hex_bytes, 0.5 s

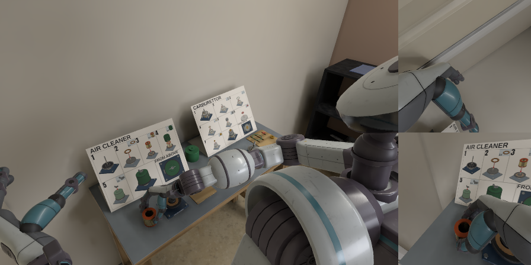R -213 866 637, -38 85 -37, -70 0 72, 56, tips 22 19 153, 33 96 155, 9 95 154. L -316 351 343, -5 -6 100, 99 11 6, 119, tips 21 13 152, 30 -130 154, 6 -130 154. Base. Camera 914, -1 58 82, 100 1 0

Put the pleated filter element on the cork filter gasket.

800800800800800800B098018417FC8007BF8008007D27F8800800800800800800000800800800800800800800800800800800800
